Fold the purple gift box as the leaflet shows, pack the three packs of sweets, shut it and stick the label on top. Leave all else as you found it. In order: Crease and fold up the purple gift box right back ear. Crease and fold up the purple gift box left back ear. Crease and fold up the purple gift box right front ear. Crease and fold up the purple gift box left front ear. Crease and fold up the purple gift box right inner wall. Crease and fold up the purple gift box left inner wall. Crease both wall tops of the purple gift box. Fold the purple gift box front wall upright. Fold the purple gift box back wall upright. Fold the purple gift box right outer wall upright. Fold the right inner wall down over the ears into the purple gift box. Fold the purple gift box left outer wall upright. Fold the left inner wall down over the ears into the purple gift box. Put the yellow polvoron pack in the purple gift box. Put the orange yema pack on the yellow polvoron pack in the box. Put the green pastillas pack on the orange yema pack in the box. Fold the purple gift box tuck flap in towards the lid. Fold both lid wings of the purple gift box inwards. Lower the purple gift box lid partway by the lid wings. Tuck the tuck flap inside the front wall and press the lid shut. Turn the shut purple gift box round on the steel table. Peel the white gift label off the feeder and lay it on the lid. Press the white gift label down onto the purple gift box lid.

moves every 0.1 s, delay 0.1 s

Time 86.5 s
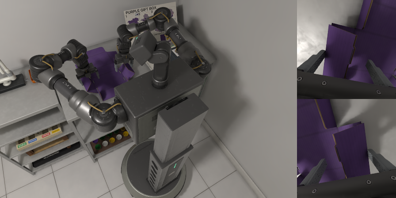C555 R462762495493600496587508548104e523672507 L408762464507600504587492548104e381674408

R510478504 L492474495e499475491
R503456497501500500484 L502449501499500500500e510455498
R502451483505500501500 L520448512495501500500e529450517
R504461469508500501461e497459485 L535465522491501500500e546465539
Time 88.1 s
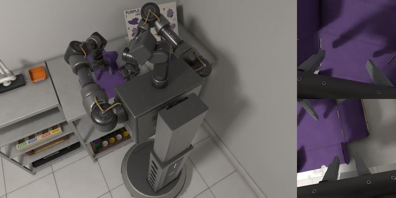C555 R472757467484594530587499548036e505655488 L426770482508598483588501548104e413677436

R500502501501500501496 L500502500
R500513502509500505500e478507482 L500509500
R499524503516500509492e456512458 L499516499
R497529503517500509500e452521454 L498519498
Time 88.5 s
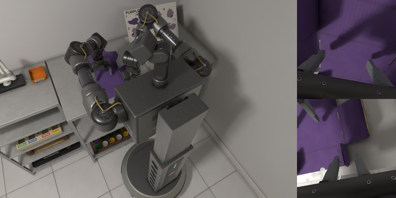C555 R472760467480591537588500548029e502656486 L426773482508598483588501548104e413678437

R496528504513500507496e462528464 L498517499500500500500
R498521504507500504500 L500511500
R499512504503500502476
hold
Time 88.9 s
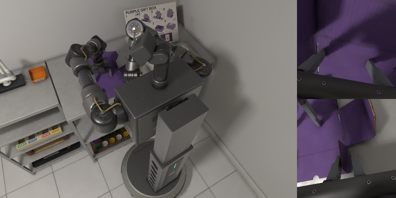C555 R471770468472582550587500548017e487665471 L425776482509598484588500548104e413681437

R499502502
hold
R499500502498500499500
R499498505490501494500
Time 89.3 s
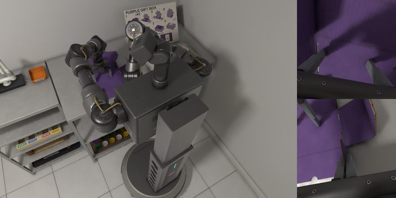C555 R471770468472582550587500549002e487666470 L425776482509598484588500548104e413681437

R497496507481501489500
R495494511472501485500
R494494513467501483500
R493495515465501483500e544506537
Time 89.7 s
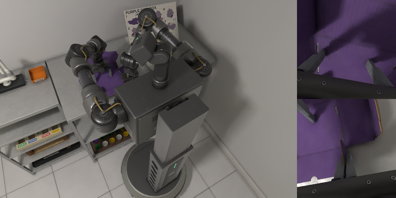C555 R470768471488596525587499549002e502662489 L425776482509598484587500548104e413681437

R492497516466501484500e523512520
R492499514471501486500
R493501512478501489500 L500510500
R495502508487501494500
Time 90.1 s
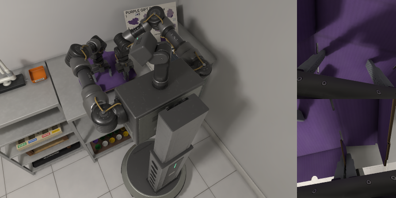C555 R467766475511597480587500549002e514666499 L425776482509598484587500549104e413681437

R496503505495501497522
hold
hold
hold
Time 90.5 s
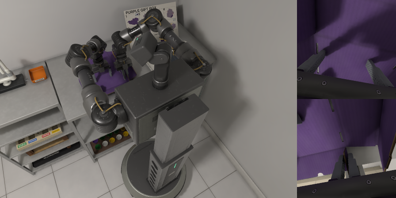C555 R467766476515595472587500548017e511669498 L425776482509598484587500549104e413682437

hold
hold
R501500500501500501503
R507499487507502503500
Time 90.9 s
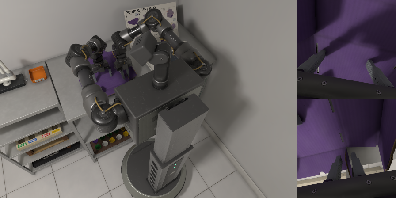C555 R467766476515595473588500548027e511669498 L425776482509598484587500549104e413682437

R514497473514506506508
R516495462519515508500
R512494461519525508511e493485491
R500497470512535506500
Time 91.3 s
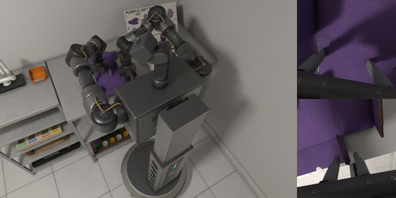C555 R472764465503600492594500535042e515666500 L425776482509598484587500549104e413682437

R489500482505544504512
R483501491501549503500
R481502495499550502511
R479503496498550502500e488509494
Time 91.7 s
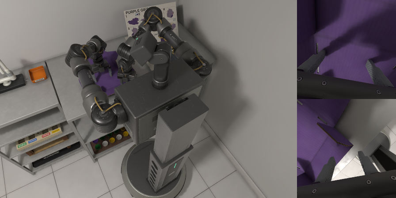C555 R469764457495600501597505475065e510665496 L425776482509598484587500549104e413681437

R477505499498549503507e488509493
R475509504498545503500
R475514508497540503500
R482522508498524502500
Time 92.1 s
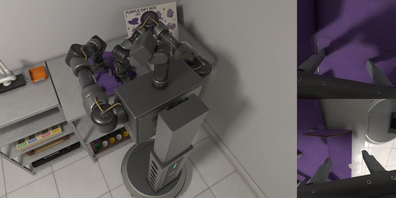C555 R459766456492600502561506421076e505670493 L425776482509598484587500549104e413682437

R491527507499510501500
R496520507498501502500
R497507508497500503496
R495493510496500504500
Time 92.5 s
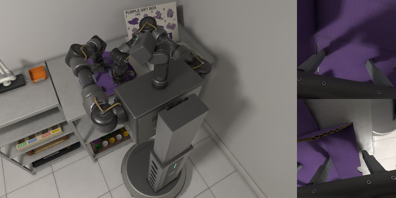C555 R455774459490599500548505412076e503678494 L425776482509598484587500549104e413681437

R495484510496499504482
R494481512496499505500
R492482516496500505482 L500510499
R493487516496500505500e517491510
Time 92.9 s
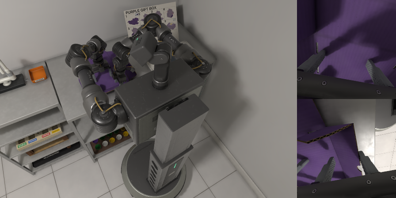C555 R454768461484599494548503413052e509676498 L425776482509598484587500549104e413682437

R493492516497500504483e513496508
R494496513498500502500e508499505
R494500512499500500487e504501503
R496502507499500500500e502499501
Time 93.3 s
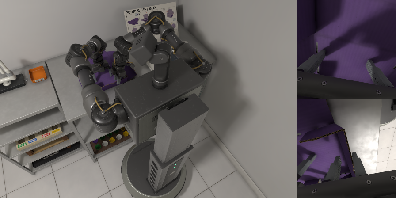C555 R451764466480597490548501413022e515675502 L425776482509598484587500549104e413681437

R498502504499500500484
hold
R499502503
R501503500
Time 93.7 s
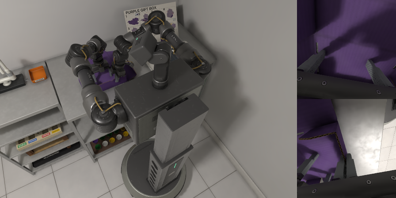C555 R450764468479597490549501413003e515674502 L425776482509598484587500549104e413681437

R501504500
R501505500
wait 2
R501510500 L496500504499490502500
R501515500 L493491509499478504500
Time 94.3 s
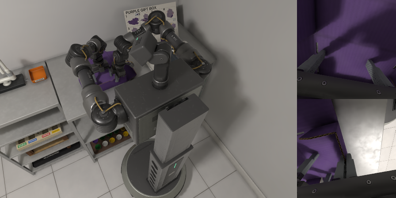C555 R450764468479597490549502413002e515674502 L425776482509598484587500549104e413682437

R501516500 L487485516500465506500
L484484519500457505500
L482489518500454504500e499501501
L481494518500453503500e500502501
